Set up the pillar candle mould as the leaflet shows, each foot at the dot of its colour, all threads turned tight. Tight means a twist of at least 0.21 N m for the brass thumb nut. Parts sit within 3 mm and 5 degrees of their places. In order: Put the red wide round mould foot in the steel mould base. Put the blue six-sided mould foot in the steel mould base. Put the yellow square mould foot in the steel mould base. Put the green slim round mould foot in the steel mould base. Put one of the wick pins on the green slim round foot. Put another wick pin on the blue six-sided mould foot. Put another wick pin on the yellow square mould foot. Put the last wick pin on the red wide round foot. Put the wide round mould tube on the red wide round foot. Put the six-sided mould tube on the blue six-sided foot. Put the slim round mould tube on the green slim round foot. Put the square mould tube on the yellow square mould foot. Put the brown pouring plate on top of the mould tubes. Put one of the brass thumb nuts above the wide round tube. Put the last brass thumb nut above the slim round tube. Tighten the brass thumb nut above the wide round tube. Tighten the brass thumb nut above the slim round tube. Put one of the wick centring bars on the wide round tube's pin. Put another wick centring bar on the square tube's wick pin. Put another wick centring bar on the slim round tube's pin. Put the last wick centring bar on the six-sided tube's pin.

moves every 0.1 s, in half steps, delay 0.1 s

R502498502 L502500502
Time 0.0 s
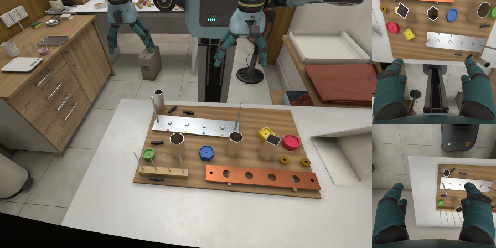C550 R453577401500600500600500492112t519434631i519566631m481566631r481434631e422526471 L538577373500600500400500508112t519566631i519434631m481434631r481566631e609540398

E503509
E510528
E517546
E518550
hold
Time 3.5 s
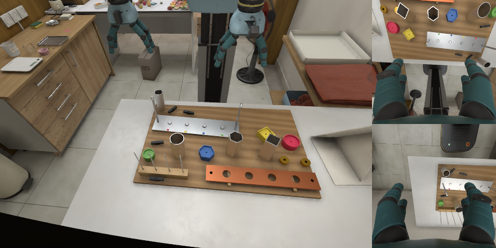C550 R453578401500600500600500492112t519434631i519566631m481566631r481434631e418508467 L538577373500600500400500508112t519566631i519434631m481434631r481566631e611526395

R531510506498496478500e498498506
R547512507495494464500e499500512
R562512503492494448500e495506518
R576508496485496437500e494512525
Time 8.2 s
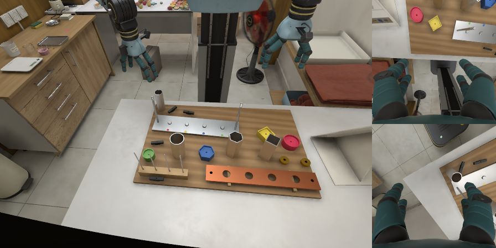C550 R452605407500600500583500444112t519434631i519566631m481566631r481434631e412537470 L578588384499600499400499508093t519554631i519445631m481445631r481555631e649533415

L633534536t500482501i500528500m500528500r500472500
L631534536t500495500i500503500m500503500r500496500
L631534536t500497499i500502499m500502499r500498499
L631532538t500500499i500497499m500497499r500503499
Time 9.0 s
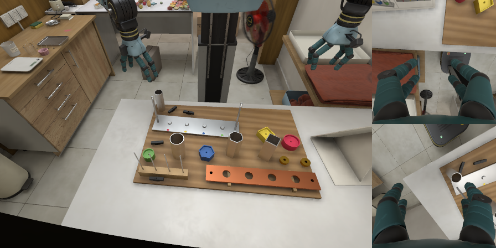C550 R453605407500600500583500444112t519434631i519566631m481566631r481434631e412537470 L623599396499600500400499508060t519538631i519462631m481462631r481537631e667536458

L613528532t500495500i500505500m500505500r500495500
L590522527t500499500i500502500m500502500r500498500
L568516519t500493499i500511498m500511498r500488498
L539508513t500499500i500501500m500501500r500499500
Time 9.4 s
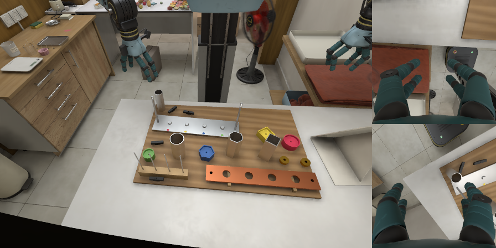C550 R453605407500600500583500444112t519434631i519566631m481566631r481434631e412537470 L643604401499600500400499508050t519533631i519467631m481467631r481533631e667536472

Lt500492499i500511498m500511498r500489498
Lt500502501i500498501m500498501r500504501
hold
Li500495501m500495501
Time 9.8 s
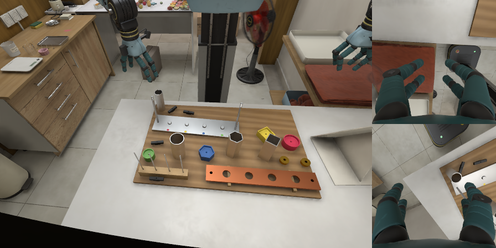C550 R453605407500600500583500444112t519434631i519566631m481566631r481434631e412537470 L648605402500600500400500508038t519528630i519474630m481474630r481526630e666536475

Lt500501500i500497500m500497500r500503500
hold
hold
L498498502
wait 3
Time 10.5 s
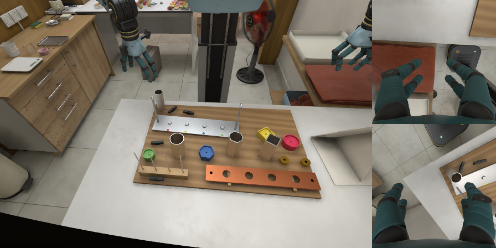C550 R453605407500600500583500444112t519434631i519566631m481566631r481434631e412537470 L648605402500600500400500508046t519531631i519469631m481469631r481531631e666536475

B501499500
B507495497
B517487492
B529477487
B539469483
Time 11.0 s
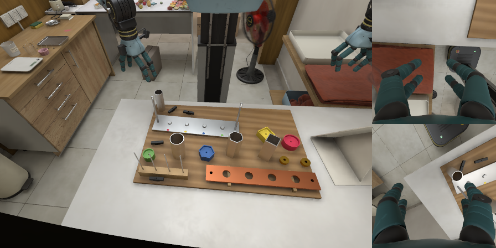C550 R451605406499600500582501443112t519434631i519566631m481566631r481434631e410537469 L646605400500600499400500509046t519531631i519469631m481469631r481531631e664536471

B546465480
B548463479
B545465480
B538470483
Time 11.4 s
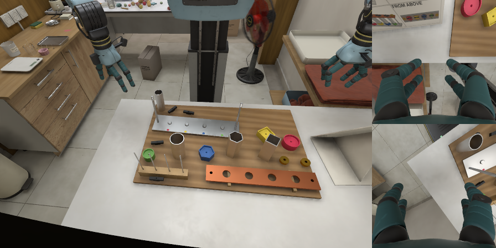C550 R429606393500600500579500439112t519434631i519566631m481566631r481434631e394537459 L624605376500600500401500514046t519531631i519469631m481469631r481531631e647536448

B528478487
B516488493
hold
hold
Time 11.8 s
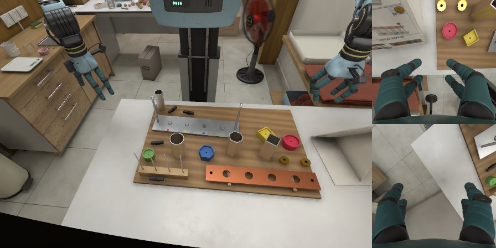C550 R415606386500600500576500436112t519434631i519566631m481566631r481434631e382537454 L608605361501600500402501518046t519531631i519469631m481469631r481531631e635536433

hold
hold
hold
hold
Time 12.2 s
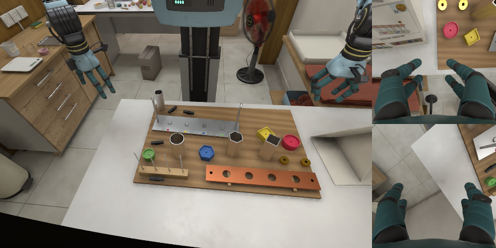C550 R417605387499600500576500436112t519434631i519566631m481566631r481434631e382537453 L610605362500600500402500518046t519531631i519469631m481469631r481531631e635536432

hold
hold
hold
hold
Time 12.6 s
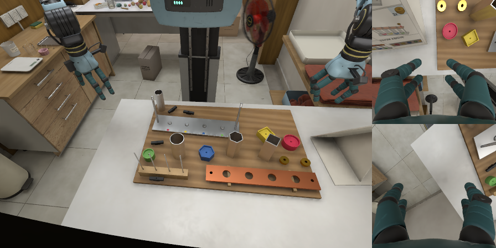C550 R416605386500600500577500436112t519434631i519566631m481566631r481434631e382537453 L609605362500600500402500518046t519531631i519469631m481469631r481531631e635536432

hold
hold
L484514489500506500500t500501500i500499500m500499500r500501500
L469532473500512500500t500504500i500496500m500496500r500504500
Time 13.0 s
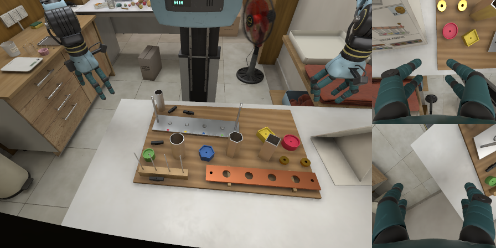C550 R416605386500600500576500436112t519434631i519566631m481566631r481434631e382537453 L610605362500600500402500518046t519531631i519469631m481469631r481531631e635536432

L447554453500522500500
L433568441500526500500
L428580438498528500500
L433590443498526500500t500501500
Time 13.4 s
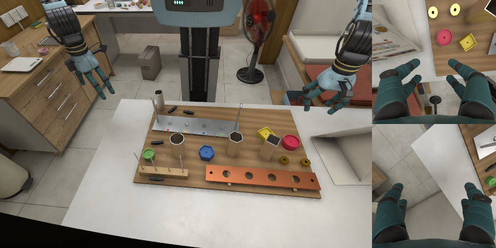C550 R416605386500600500577500436112t519434631i519566631m481566631r481434631e382537453 L602613355500600501404500528053t519534631i519466631m481466631r481534631e635536420

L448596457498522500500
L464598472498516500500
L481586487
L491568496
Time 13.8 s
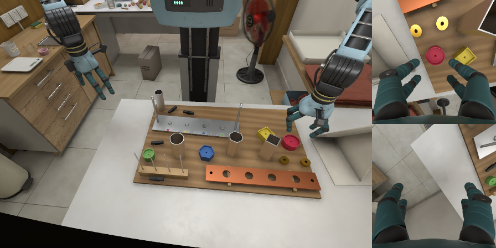C550 R416605386500600500577500436112t519434631i519566631m481566631r481434631e382537453 L592629346500600501409500541054t519535631i519465631m481465631r481535631e631540402

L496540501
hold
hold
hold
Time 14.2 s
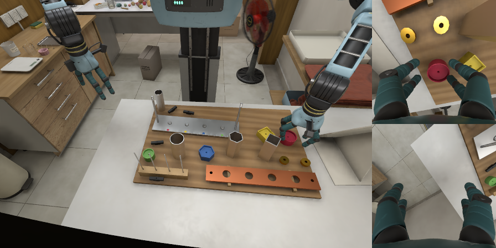C550 R416605386500600500577500436112t519434631i519566631m481566631r481434631e382537454 L591638345500600501409500542054t519535631i519465631m481465631r481535631e629543398

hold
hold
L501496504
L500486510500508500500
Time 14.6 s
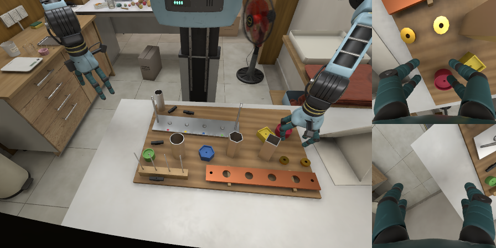C550 R416605386500600500576500436112t519434631i519566631m481566631r481434631e382537453 L591638345500600500409500542054t519535631i519465631m481465631r481535631e629543398

L499474518500516500500
L496476535500536500500
L495488550500552500500
L495500562500564500500
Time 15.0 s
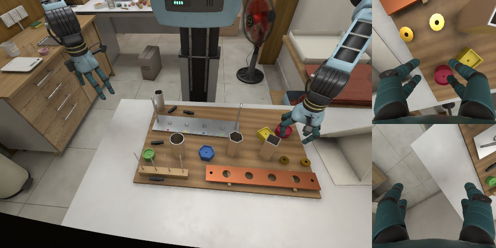C550 R416605386500600500577500436112t519434631i519566631m481566631r481434631e382537453 L591635348500600500413500550054t519535631i519465631m481465631r481535631e630542401

L495508562500564502500
L497518549500550502500
L498526533500532500500
L499522516500516500500
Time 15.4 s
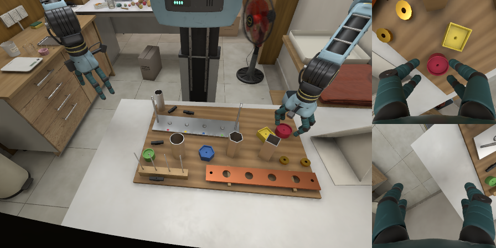C550 R416605386500600500576500436112t519434631i519566631m481566631r481434631e382537453 L590636358500600499437500577054t519535631i519465631m481465631r481535631e633540407

hold
hold
hold
L499512504
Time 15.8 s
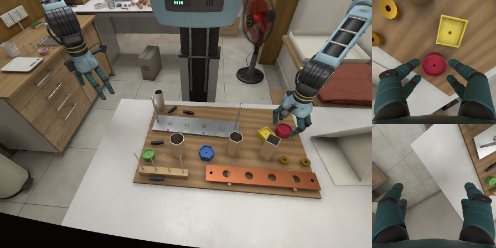C550 R416605386500600500577500436112t519434631i519566631m481566631r481434631e382537453 L590639359500600500442500582054t519535631i519465631m481465631r481535631e632541407

L498526502502500500500i500501500m500501500r500499500
L498536502t500496499i500507499m500507499r500494499
L500534500t500497500i500502500m500502500r500498500
L500522502t500495499i500508499m500508499r500492499
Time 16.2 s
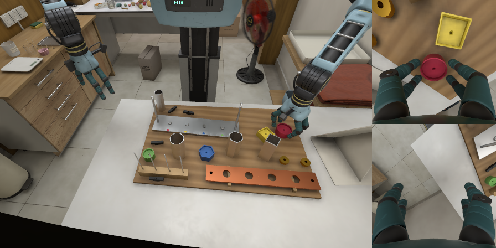C550 R416605386500600500576500436112t519434631i519566631m481566631r481434631e382537453 L590644360500600501442499582049t519534631i519468631m481468631r481533631e632542405

L500510502t500500501i500499500m500499500r500501500
hold
Lt500496501i500504501m500504501r500496501
Lt500495500i500504501m500504501r500496501
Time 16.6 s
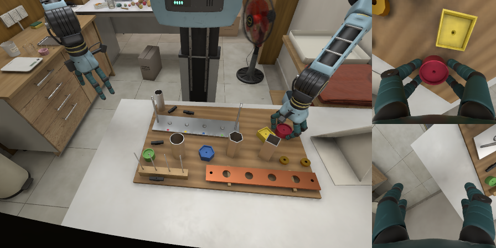C550 R416605386500600500577500436112t519434631i519566631m481566631r481434631e382537453 L590646360500600501442499582047t519532631i519469631m481469631r481532630e631543403

Lt500494499m500505500
Li500500499m500501500r500501500
Lt500495499i500508498m500508498r500492498
Lt500490498i500517496m500516496r500484496
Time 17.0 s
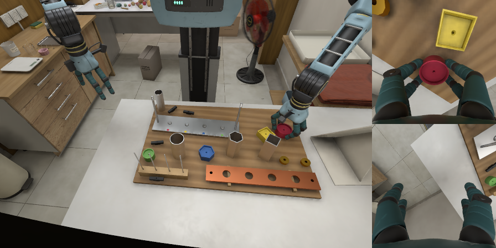C550 R416605386500600500576500436112t519434631i519566631m481566631r481434631e382537453 L590646360500600501442499582040t519528631i519471631m481472631r481529631e631543403

L500498502t500489497i500520495m500519495r500482495
L500490502t500489497i500518495m500518495
L500480502t500489497r500483495
L500474502i500518495r500482495
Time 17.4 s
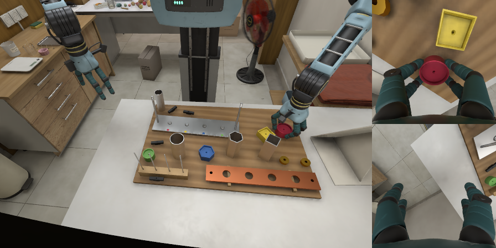C550 R416605386500600500577500436112t519434631i519566631m481566631r481434631e382537453 L590645360500600501442499582037t519527631i519474631m481474631r481527631e631543403

L500474502t500489497m500518494
L500482502t500488497i500519494
Lm500519494r500481495
Li500520494
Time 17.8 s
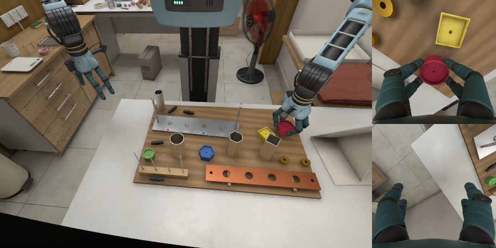C550 R416605386500600500576500436112t519434631i519566631m481566631r481434631e382537453 L590641360500600500442500582037t519526631i519474631m481474631r481527631e632542405

Lt499488497m500519494r500480494
hold
L500494502
L500472502
L500446500
L500416502
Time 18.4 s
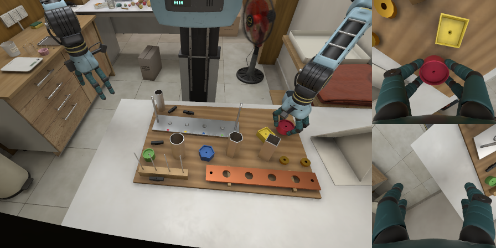C550 R416605386500600500577500436112t519434631i519566631m481566631r481434631e382537453 L590640360500600500442499582037t519526631i519474631m481474631r481527631e632541406

L498398500
L496388503
L492386501e507490539
L478386500
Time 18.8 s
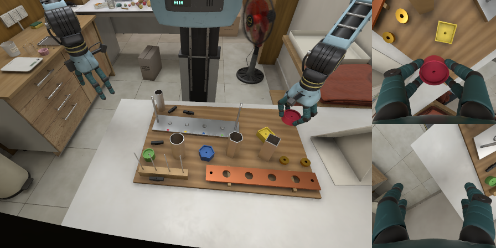C550 R416605386500600500576500436112t519434631i519566631m481566631r481434631e382537453 L590624360500600500442500582036t519526631i519474631m481474631r481527631e634537413

L459392497502502500500
L428410493502504500500
L403432489502506500500e482500422
L380462489500508500500e470500390
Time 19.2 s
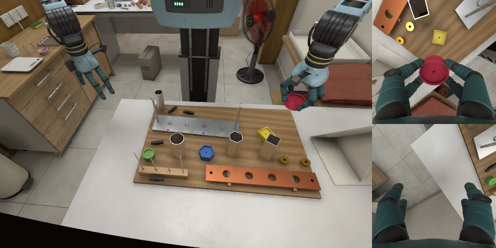C550 R416605386500600500576500436112t519434631i519566631m481566631r481434631e382538453 L584606359500600500443500582036t519526631i519474631m481474631r481527631e634537414

L368484489500508500500e455500374
L362502490500508500500e440502369
L361508494500508500500
L360510499500510500500
